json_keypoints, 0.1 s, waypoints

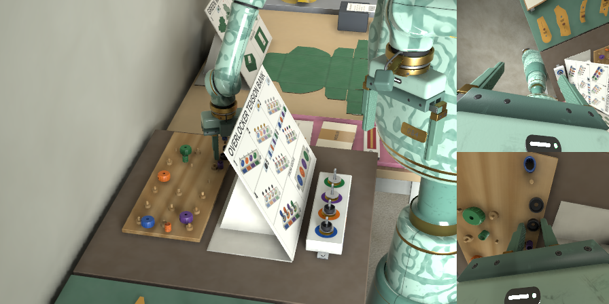R 164 -546 24, -1 0 -100, -86 51 1, 32. L 389 134 467, 0 0 -100, 0 -100 0, 110. Base. Camera 1264 729 1080, -56 -64 -53, -75 66 -1
{"right": {"points": [164.5, -545.7, 144.3, 185.9, -558.9, 24.1, 141.4, -532.4, 24.5]}, "left": {"points": [389.1, 133.6, 587.4, 389.1, 68.7, 467.3, 389.0, 198.7, 467.5]}, "base": [0.0, 0.0, 0.000]}

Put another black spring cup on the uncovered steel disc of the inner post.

{"right": {"points": [164.6, -545.5, 144.8, 178.9, -553.9, 24.7, 148.9, -536.3, 25.0]}, "left": {"points": [389.2, 133.3, 587.0, 389.3, 68.5, 466.9, 389.2, 198.5, 467.1]}, "base": [0.0, -0.4, 0.001]}
